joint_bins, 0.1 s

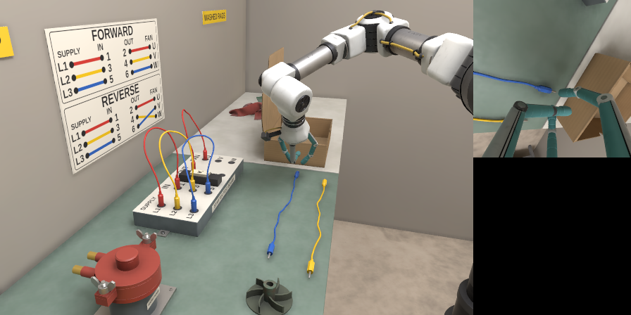R joints 115 60 -124 115 -107 97 -34, 437 -406 49, -1 -53 -85, -4 -84 53, 34, tips 0 31 183, 17 10 200, -17 10 200. Torso joints 289. Base. Camera 313 638 514, 27 -88 -40, -96 -29 0

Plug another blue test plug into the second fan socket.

128 129 128 129 128 128 128 50 128 128 128 128 128 128 128 128 128 128 128 128 128
